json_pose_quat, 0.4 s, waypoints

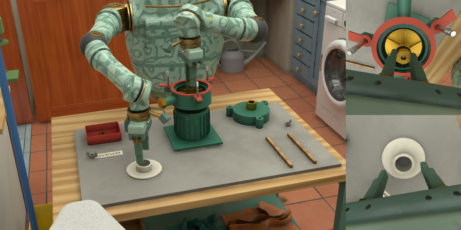R 645 -256 76, 0 1 -100, 92 -39 0, 70. L 489 -55 226, 0 0 -100, -100 -10 0, 27. Base. Camera 1909 -436 836, -87 19 -45, 24 97 -4
{"right": {"position": [0.645, -0.256, 0.076], "rotation": [0.003, -0.834, -0.552, -0.004], "gripper": 0.070}, "left": {"position": [0.489, -0.055, 0.226], "rotation": [0.001, 0.741, -0.671, -0.002], "gripper": 0.027}, "base": [0.000, 0.000, 0.000]}

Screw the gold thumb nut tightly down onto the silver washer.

{"right": {"position": [0.646, -0.256, 0.076]}, "left": {"rotation": [0.006, 0.739, -0.674, -0.003], "gripper": 0.040}}
